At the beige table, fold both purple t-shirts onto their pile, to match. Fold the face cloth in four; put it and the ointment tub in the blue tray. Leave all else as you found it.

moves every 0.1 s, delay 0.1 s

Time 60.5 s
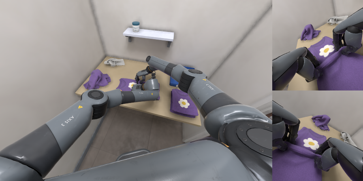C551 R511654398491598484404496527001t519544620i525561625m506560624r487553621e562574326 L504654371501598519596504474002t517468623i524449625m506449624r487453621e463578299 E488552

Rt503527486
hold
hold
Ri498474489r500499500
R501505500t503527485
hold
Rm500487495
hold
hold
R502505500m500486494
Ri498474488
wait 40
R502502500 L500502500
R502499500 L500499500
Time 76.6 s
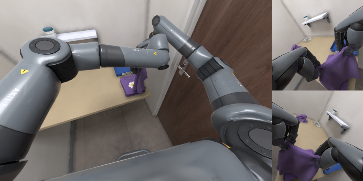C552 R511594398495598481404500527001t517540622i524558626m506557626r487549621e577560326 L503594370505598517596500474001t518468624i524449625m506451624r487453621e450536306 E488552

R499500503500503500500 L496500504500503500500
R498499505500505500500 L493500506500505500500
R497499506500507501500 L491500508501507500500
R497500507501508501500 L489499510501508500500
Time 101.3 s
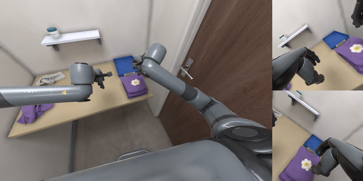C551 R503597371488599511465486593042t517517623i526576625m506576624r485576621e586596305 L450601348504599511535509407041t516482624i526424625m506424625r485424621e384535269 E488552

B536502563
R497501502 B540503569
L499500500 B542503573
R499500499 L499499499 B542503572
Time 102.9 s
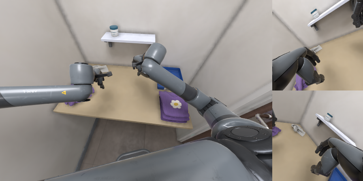C552 R504597370489599510465486593042t517517623i526576625m506576624r485576621e588595303 L451602348504599510535508407041t516482624i526424625m506424625r485424621e385535268 E488552

hold
E501500
E516500
E542500
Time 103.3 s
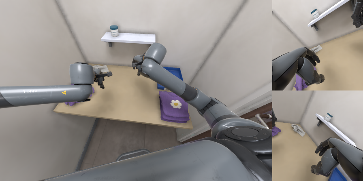C552 R505597371489599511466486593042t517517623i526576625m506576624r485576621e588595303 L452602349504599510534508406041t516482624i526424625m506424625r485424621e385535270 E489552

E567500
E576500
E560500
hold
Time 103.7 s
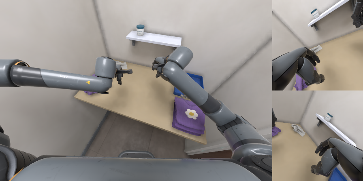C552 R543597365492599513493486599042t517517623i526576625m506576624r485576621e603595276 L485602358507599509506508401041t516482624i526424625m506424625r485424621e399535301 E505552

hold
hold
L501500500
hold
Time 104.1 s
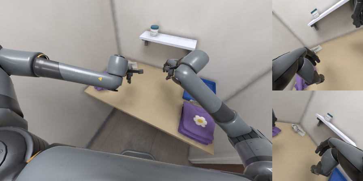C552 R549597362493599514498486599042t517517623i526576625m506576624r485576621e605595271 L492602359507599508501508400041t516482624i526424625m506424625r485424621e402535306 E508552

hold
R501500500 L499500500
L496500503500501500500t500506500i501494500m500494500r500495500
L492500506t500511500i501489500m500488500r499489500
L487500509499502501500t500516500i501485500m500484500r499485500
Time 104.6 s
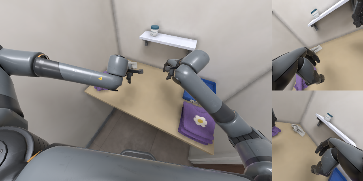C552 R549597362493599514499486599042t517517623i526576625m506576624r485576621e605595271 L491602360507599508500508400048t516485624i526421625m506421625r485421621e401535305 E508552

L482501512499504501500t500513500i501488500m500488500r499488500
L478501516499505501500
L476501519499504501500r500497500
R499500500 L474501519499504501500m500499500
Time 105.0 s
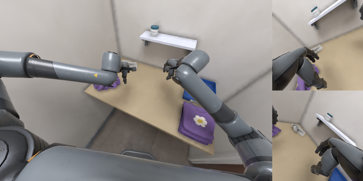C552 R549597362493599514499486599042t517517623i526576625m506576624r485576621e605595271 L483602366506600506495507400076t516500624i528407625m506407625r483407621e397534300 E508552

L474501519499505502500
L474501519499505502500
L475501519499505501500e494495491
L475501519499504501500e496495493
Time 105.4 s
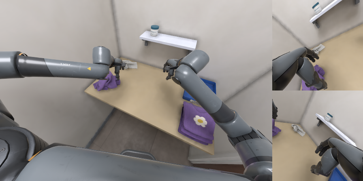C552 R549597362493599514499486599042t517517623i526576625m506576624r485576621e605595271 L471603374504600504487504401077t516500624i528407625m506406625r483406621e393533296 E508552

L475501520499504501500e497496495
L476501519499505501500
L475501519499505502500
L474501519499504502500
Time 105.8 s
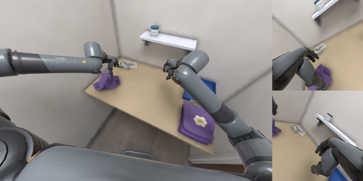C552 R549597362493599514499486599042t517517623i526576625m506576624r485576621e605596271 L460604382503600502480502402077t516500624i528407625m506406625r483406621e392532294 E508552

L475501518500504501500
L477501517500504501500
L480501515499504501500
L486500511499503501500
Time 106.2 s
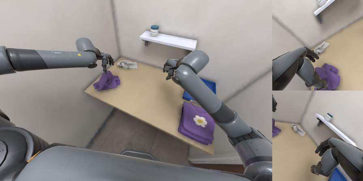C552 R549597362493599514499486599042t517517623i526576625m506576624r485576621e605596271 L450604389501600501474501403077t516500624i528407625m506406625r483406621e393532294 E508552

L490500508
L495500504
hold
L499500499
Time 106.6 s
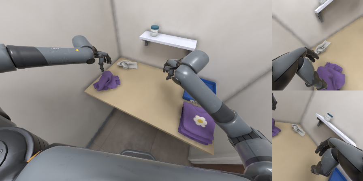C552 R549597362493599514499486599042t517517623i526576625m506576624r485576621e605596271 L446605392501600500472500404077t516500624i528407625m506406625r483406621e393532295 E508552

hold
Lt500498500i500502500m500502500r500502500
L496500499500499501500t500493500i499508500m500508500r501508500
L491501499500497501500t500489500i499511500m500512500r501511500
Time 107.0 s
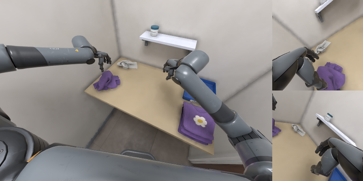C552 R549597362493599514499486599042t517517623i526576625m506576624r485576621e605596271 L446605392500600500472500404075t516499624i528408625m506408625r483407621e393532294 E508552

L484502498500494500500t500490500i499511500m500512500r501511500
L479503497500491500500t500490500i500504500m500505500r500505500
L476505497500489500500t500497500i500505500m500504500r500505500
L474507497500488500500t500498500
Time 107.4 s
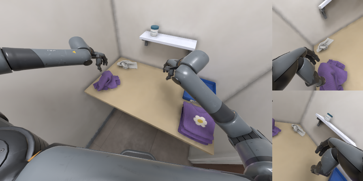C552 R549597362493599514499486599042t517517623i526576625m506576624r485576621e605596271 L440605391500600500480500402052t516488624i527419625m506419625r484419621e391532292 E508552

L475509497500488500500t500499500i500502500
L476510498500488500500t501486498i499507499m500505499
L478511498500488500500t500499500i500501500m500501500
L479511498500488500500t500502500i500499500e499500498
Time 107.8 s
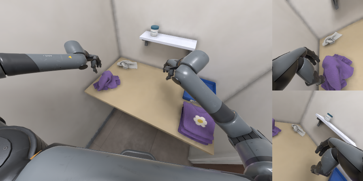C552 R549597362493599514499486599042t517517623i526576625m506576624r485576621e605596271 L428610390500600500500500400038t517480623i526425624m506424624r485422621e388534288 E508552

L480513498500488500500m500498500
L482513499500488500500t500502500
L484514500500487501500
L486514501500488501500
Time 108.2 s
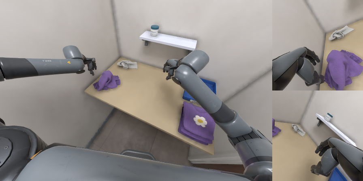C552 R549597362493599514499486599042t517517623i526576625m506576624r485576621e605596271 L420614389500600500516500401045t517484624i526423625m506422625r485422621e388534288 E508552

L488515501500489500500
L489516501500490500500
L490518502500492500500
L490521502500493500500
